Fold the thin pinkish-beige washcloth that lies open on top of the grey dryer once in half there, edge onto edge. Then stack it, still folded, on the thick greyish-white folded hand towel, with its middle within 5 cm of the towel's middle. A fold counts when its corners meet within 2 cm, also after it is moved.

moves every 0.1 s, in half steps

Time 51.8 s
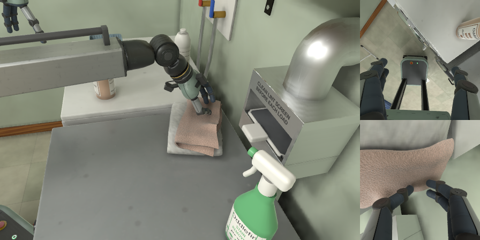C540 R527616408555581520513468594025t500479646i512520646m488521646e471568384 L381584453500600500586500449126t500575645i512426647m488426647e362531437

R500510498
hold
hold
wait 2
R502502500
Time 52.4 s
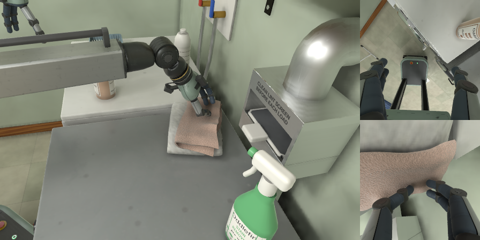C540 R527618408556581520513468594025t500479646i512520646m488521646e471569384 L381584453500600500586500449126t500575645i512426647m488426647e362531437

R502502502
R502502506
R501502510
R501502512
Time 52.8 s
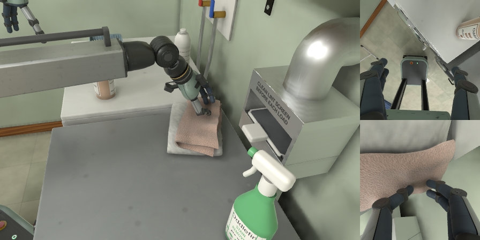C540 R527618409555581520513468594025t500478646i512520646m488521646e471569385 L381584453500600500586500449126t500575645i512426647m488426647e362531437

R501502514
R501502516
R501502516
R501502516
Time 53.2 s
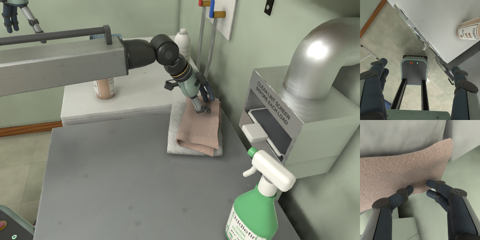C540 R527618411555581520513468594025t500478646i512520646m488521646e471569387 L381584453500600500586500449126t500575645i512426647m488426647e362531437

R501502516
R501502516
R501502514
R501502510
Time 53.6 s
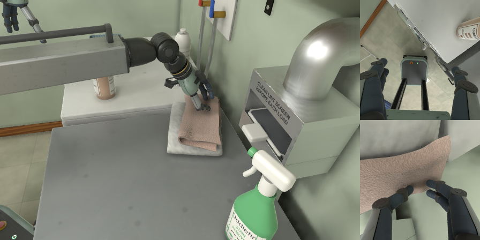C540 R527618414555581520513468594025t500478646i512520646m488521646e471569390 L381584453500600500586500449126t500575645i512426647m488426647e362531437

hold
hold
Rt500501499
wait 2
R500502500
R500502502
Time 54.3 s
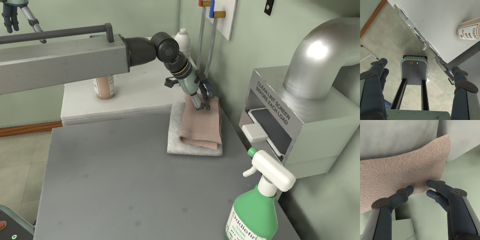C540 R527618415555581520513468594025t500478645i512520646m488521646e471569390 L381584453500600500586500449126t500575645i512426647m488426647e362531437

R500502506
R501502510t500500501
R501502512
R501502514
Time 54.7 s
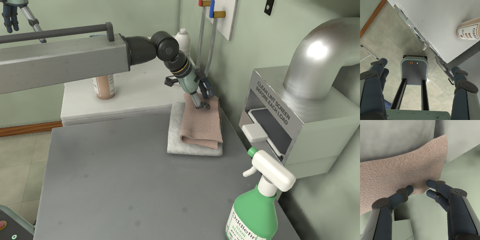C540 R527618417555581520513468594025t500478646i512520646m488521646e471569392 L381584453500600500586500449126t500575645i512426647m488426647e362531437

R501502512t500501500
R501498508
R500482504
R500462496t500500499i500502501m500501501
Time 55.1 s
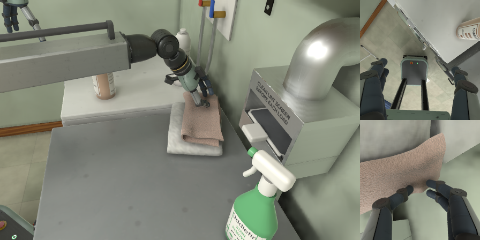C540 R527617419555581520513468594025t500478646i512520646m488521646e471568393 L382584453500600500586500449126t500575645i512426647m488426647e362531437

R500442476498498502500
R501434450494498506500t500496500i500504500m500504500
R503444420487496509500
R505462398483496511500t500495501i500505500m500505500
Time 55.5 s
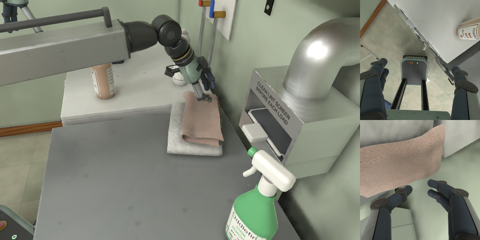C540 R527607411553583517512472595031t500475645i512524647m488524646e472559390 L381584453500600500586500449126t500575645i512426647m488426647e362531437

R506480384481496513500t500496500
R506490380481496513500t500495500i500505500m500505500
R506496380481496513500
R506498384483496513500t500496500i500503500m500504500
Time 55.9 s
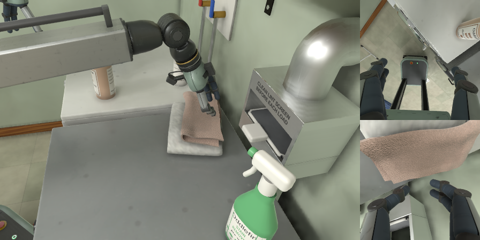C540 R528605393547588510512483598041t500470646i512529647m488529647e476555378 L381584453500600500586500449126t500575645i512426647m488426647e362531437

R507500400485496511500t500498500i500502500
R505500420489496509500
R504500446492498505500
R502500468
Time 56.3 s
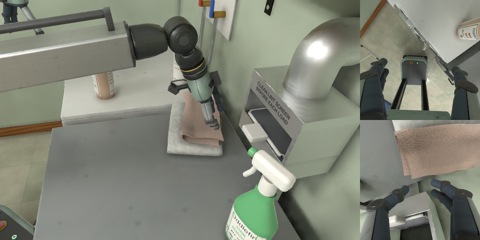C540 R528605381543590506510489599044t500469646i512530647m488530647e479553369 L381584453500600500586500449126t500575645i512426647m488426647e362531437

hold
hold
hold
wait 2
R500514498502502500500
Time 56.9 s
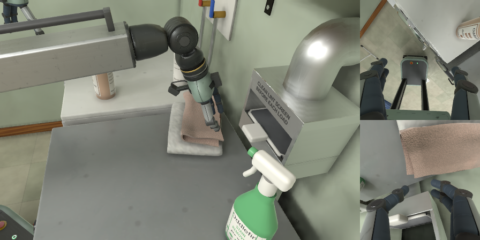C540 R528605379542590505510490599044t500469646i512530647m488530647e479553368 L382584453500600500586500449126t500575645i512426647m488426647e362531437

R498528498506506500500m500499500
R498542498508510501500
R498548498510512501500
R498550498508512501500
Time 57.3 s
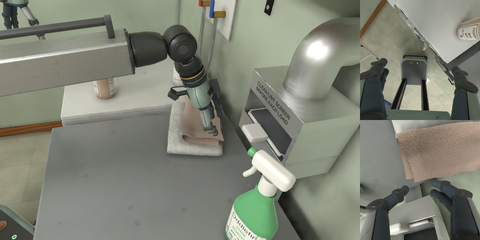C540 R528610380542590506515487598044t500469646i512530647m488530647e479557367 L381584453500600500586500449126t500575645i512426647m488426647e362531437

R498546498506510500500
R498540498504506500500
R500536500
R500530498
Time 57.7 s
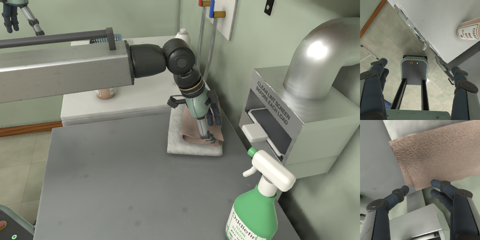C540 R528617380543590506519484597044t500469646i512530647m488529647e478563367 L381584453500600500586500449126t500575645i512426647m488426647e362531437

R500522498
R500514498
Ri500499500
R500506500502502500500t500504499i500497499m500497499
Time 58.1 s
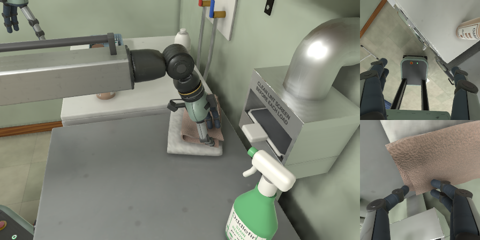C540 R528619380543590506519484597044t500469646i512530647m488529647e478565367 L381584453500600500586500449126t500575645i512426647m488426647e362531437

R500504502504504502500t500507499i500494499m500494499
R502504504506506502500t500509498i500493499m500493499
R502502504504508502500t500508498i500493499m500494499
R502502506502508500500t500507499i500493499m500494499
